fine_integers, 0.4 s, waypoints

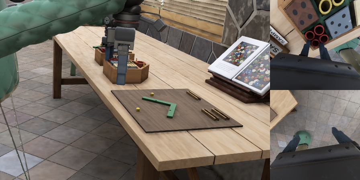R 639 -539 1077, 0 0 -100, 0 -100 0, 110. L 531 529 875, 0 1 -100, -43 -90 0, 32. Camera 662 -1408 1310, 2 95 -30, 100 1 9
63881,-53893,107655,31402,-2,-33,11000,53114,52876,87485,-30593,6922,13,3164

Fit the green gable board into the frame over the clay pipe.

63810,-53899,107696,31402,-5,-25,11000,55137,49502,89573,-30590,6923,6,3964
